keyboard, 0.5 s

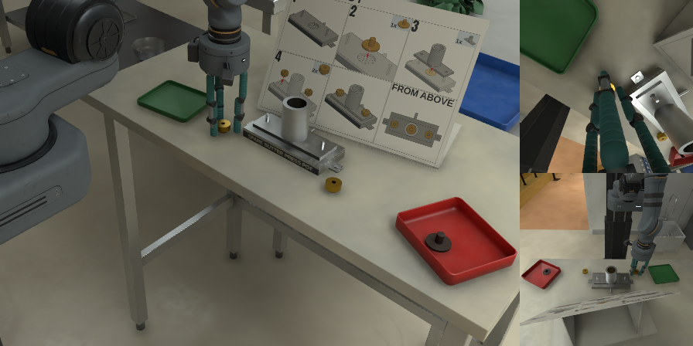R -47 704 1084, 0 100 -1, 66 1 75, 42. Base. Camera 722, 3 61 79, 100 -4 0

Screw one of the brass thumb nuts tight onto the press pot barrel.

> x42
